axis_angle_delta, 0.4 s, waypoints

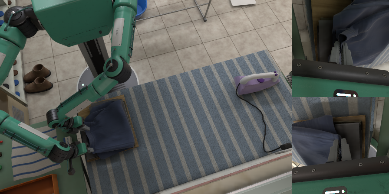R 651 -189 895, -1 44 -90, -6 -90 -44, 6. L 535 -176 898, 19 42 -89, 7 90 44, 6. Base. Camera 915 30 2037, -36 13 -93, 36 93 -1

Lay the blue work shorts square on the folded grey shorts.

right position: 0.0 -0.1 -0.1; gripper: 2.6
left position: 0.0 -0.1 -0.1; gripper: 2.6
base: 0.0 0.0 0.0
